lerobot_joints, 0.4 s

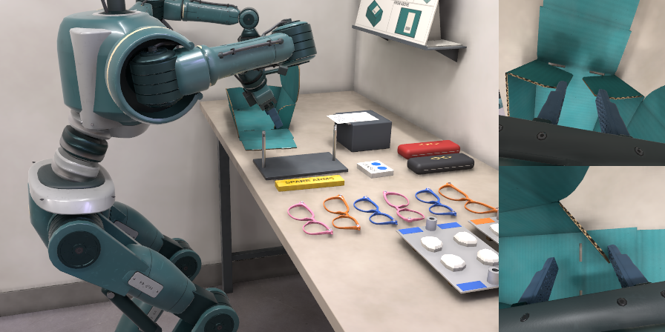R joints 97 -4 -106 90 -116 68 -67, 465 136 47, 50 17 -85, -9 -97 -24, 70. L joints 112 58 -117 86 102 -78 -82, 511 365 88, 7 -3 -100, 95 -30 7, 41. Torso joints 255. Base. Camera -206 -1229 484, 37 85 -36, 91 -40 -1
{"right_j1.pos": 97.1, "right_j2.pos": -4.4, "right_j3.pos": -105.6, "right_j4.pos": 90.1, "right_j5.pos": -115.9, "right_j6.pos": 68.2, "right_j7.pos": -67.4, "right_grip.pos": 64, "left_j1.pos": 111.8, "left_j2.pos": 57.6, "left_j3.pos": -117.3, "left_j4.pos": 86.3, "left_j5.pos": 102.1, "left_j6.pos": -78.2, "left_j7.pos": -82.3, "left_grip.pos": 38, "t1.pos": 254.7, "forward.pos": 0.0, "left.pos": 0.0, "turn_left.pos": 0.0}

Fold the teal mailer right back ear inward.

{"right_j1.pos": 93.6, "right_j2.pos": -17.6, "right_j3.pos": -104.3, "right_j4.pos": 67.4, "right_j5.pos": -112.3, "right_j6.pos": 65.9, "right_j7.pos": -77.3, "right_grip.pos": 63, "left_j1.pos": 109.5, "left_j2.pos": 57.1, "left_j3.pos": -118.5, "left_j4.pos": 85.3, "left_j5.pos": 101.9, "left_j6.pos": -76.9, "left_j7.pos": -82.9, "left_grip.pos": 41, "t1.pos": 253.3, "forward.pos": 0.1, "left.pos": 0.0, "turn_left.pos": 0.0}
